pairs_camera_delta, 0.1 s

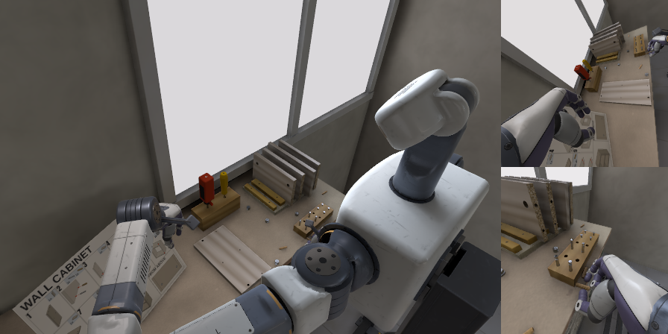R 226 281 1293, -44 43 79, 63 -48 61, 7, tips 17 31 106, 18 63 108, 6 44 74, -10 40 66, -22 39 60. L -201 182 885, -3 77 64, -12 63 -77, 26, tips 15 -26 125, 24 -67 125, 6 -67 125, -10 -40 66, -21 -39 60. Base. Camera 1031, 4 -77 -64

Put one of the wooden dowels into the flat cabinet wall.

R: position x=+0 y=+2 z=+1 grip=+1 thumb thumb_x=+0 thumb_y=+0 thumb_z=+0 index index_x=-1 index_y=+0 index_z=+0 middle middle_x=+0 middle_y=+0 middle_z=-1 ring ring_x=-1 ring_y=+0 ring_z=+0 little little_x=+1 little_y=+0 little_z=+0 | L: position x=+0 y=+0 z=+0 grip=-1 thumb thumb_x=+0 thumb_y=+0 thumb_z=+0 index index_x=+0 index_y=+0 index_z=+0 middle middle_x=+1 middle_y=+0 middle_z=+0 ring ring_x=+0 ring_y=+0 ring_z=+0 little little_x=+1 little_y=+0 little_z=+0 | base forward=+0 left=+0 turn_left=+0.0
